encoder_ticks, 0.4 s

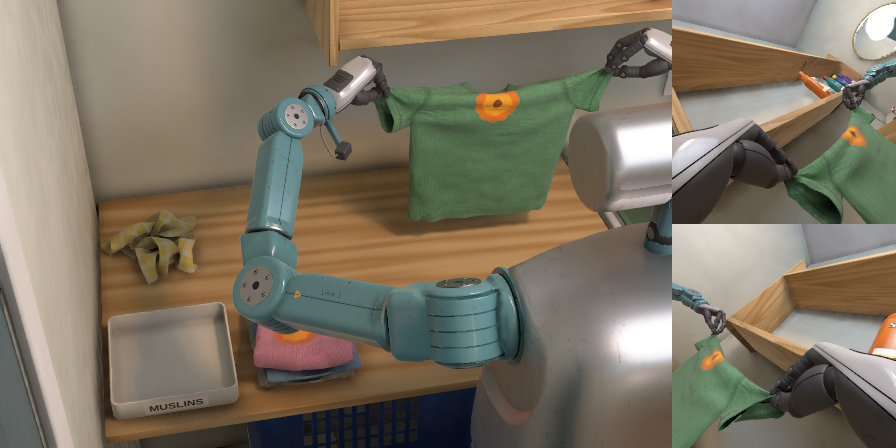R joints 58 41 -21 83 108 -50 -45, 623 -212 356, 48 64 -61, 36 49 80, 0, tips 14 40 124, 22 48 125, 3 48 126. L joints 62 45 -31 84 114 -44 -46, 623 200 357, 47 -64 -61, -36 49 -79, 0, tips 12 -47 123, 21 -46 124, 3 -50 126. Torso joints 330. Base. Camera -731 571 1234, 75 -16 -64, -20 -98 1
2712,2509,1814,2995,3277,1476,1534,0,14,40,124,22,48,125,3,48,126,2755,2558,1701,3007,3348,1552,1524,0,12,-47,123,21,-46,124,3,-50,126,330,0,0,2048

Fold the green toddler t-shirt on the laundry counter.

2718,2452,1809,2908,3250,1512,1470,0,19,73,108,18,26,113,6,35,118,2753,2494,1702,2921,3322,1585,1466,0,19,-76,107,19,-26,114,5,-37,119,330,0,0,2048
